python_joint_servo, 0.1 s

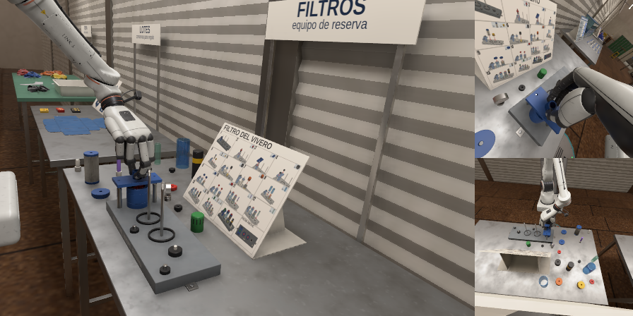R joints -26 8 127 -64 70 108, 491 55 142, 2 0 -100, 30 -95 1, 17, tips 21 47 176, 34 86 178, 9 85 177, -14 61 80, -31 59 72. Torso joints 587. Base. Camera 196 -915 507, 53 79 -29, 84 -53 9
arm.servo_j([-0.447, 0.132, 2.220, -1.112, 1.214, 1.878])
arm.gripper.move(0.017)
arm.move_thumb(0.021, 0.047, 0.176)
arm.move_index(0.034, 0.086, 0.178)
arm.move_middle(0.009, 0.085, 0.177)
arm.move_ring(-0.014, 0.061, 0.080)
arm.move_little(-0.031, 0.059, 0.072)
torso.move(0.587)
base.move(0.000, 0.000, 0.000)

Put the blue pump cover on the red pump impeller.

arm.servo_j([-0.448, 0.143, 2.225, -1.114, 1.201, 1.896])
arm.gripper.move(0.003)
arm.move_thumb(0.024, 0.070, 0.169)
arm.move_index(0.031, 0.072, 0.174)
arm.move_middle(0.008, 0.074, 0.172)
arm.move_ring(-0.015, 0.061, 0.080)
arm.move_little(-0.030, 0.059, 0.073)
